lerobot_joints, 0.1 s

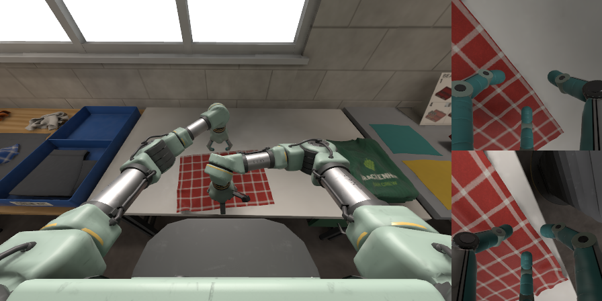R joints 68 12 -94 114 -149 111 123, 349 13 875, -1 0 -100, -55 84 0, 44, tips 0 -30 146, 26 15 147, -26 15 146. L joints 65 3 -65 55 78 -102 -100, 650 32 883, 22 1 -98, 97 4 22, 67, tips 0 41 146, 36 -21 146, -36 -21 147. Torso joints 434. Base. Head 0 49. Camera 106 0 1466, 66 0 -75, 0 -100 0
{"right_j1.pos": 68.2, "right_j2.pos": 12.0, "right_j3.pos": -94.2, "right_j4.pos": 113.7, "right_j5.pos": -148.9, "right_j6.pos": 110.9, "right_j7.pos": 123.0, "right_grip.pos": 31, "right_thumb_x.pos": 0.0, "right_thumb_y.pos": -30.4, "right_thumb_z.pos": 146.5, "right_index_x.pos": 26.3, "right_index_y.pos": 14.6, "right_index_z.pos": 146.5, "right_middle_x.pos": -26.0, "right_middle_y.pos": 14.8, "right_middle_z.pos": 146.5, "left_j1.pos": 65.2, "left_j2.pos": 3.1, "left_j3.pos": -64.7, "left_j4.pos": 54.9, "left_j5.pos": 78.5, "left_j6.pos": -102.2, "left_j7.pos": -100.3, "left_grip.pos": 47, "left_thumb_x.pos": 0.0, "left_thumb_y.pos": 40.8, "left_thumb_z.pos": 146.3, "left_index_x.pos": 36.1, "left_index_y.pos": -21.0, "left_index_z.pos": 146.4, "left_middle_x.pos": -36.1, "left_middle_y.pos": -20.7, "left_middle_z.pos": 146.7, "t1.pos": 433.7, "forward.pos": 0.0, "left.pos": 0.0, "turn_left.pos": 0.0, "pan.pos": 0.0, "tilt.pos": 48.7}

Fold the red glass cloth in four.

{"right_j1.pos": 67.8, "right_j2.pos": 11.8, "right_j3.pos": -94.2, "right_j4.pos": 113.5, "right_j5.pos": -149.3, "right_j6.pos": 110.9, "right_j7.pos": 123.7, "right_grip.pos": 31, "right_thumb_x.pos": 0.0, "right_thumb_y.pos": -31.0, "right_thumb_z.pos": 146.6, "right_index_x.pos": 26.6, "right_index_y.pos": 14.8, "right_index_z.pos": 146.6, "right_middle_x.pos": -26.3, "right_middle_y.pos": 14.9, "right_middle_z.pos": 146.6, "left_j1.pos": 65.3, "left_j2.pos": 1.5, "left_j3.pos": -64.9, "left_j4.pos": 51.2, "left_j5.pos": 76.0, "left_j6.pos": -98.6, "left_j7.pos": -103.7, "left_grip.pos": 47, "left_thumb_x.pos": 0.0, "left_thumb_y.pos": 40.7, "left_thumb_z.pos": 146.3, "left_index_x.pos": 36.4, "left_index_y.pos": -21.2, "left_index_z.pos": 146.8, "left_middle_x.pos": -35.7, "left_middle_y.pos": -21.1, "left_middle_z.pos": 146.7, "t1.pos": 433.8, "forward.pos": 0.0, "left.pos": 0.1, "turn_left.pos": 0.0, "pan.pos": 0.0, "tilt.pos": 48.7}
